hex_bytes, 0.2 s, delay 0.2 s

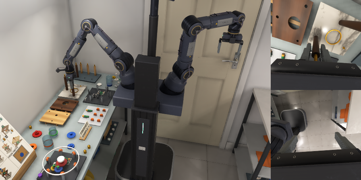R 608 655 1429, 0 100 0, 97 0 -22, 110. L -477 1039 1594, 0 100 0, -6 0 100, 28. Base. Camera 1165, 1 56 83, 100 -2 0

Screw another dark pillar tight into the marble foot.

8008008008008008000007FF8047FB7FC8182CCBF6800800800
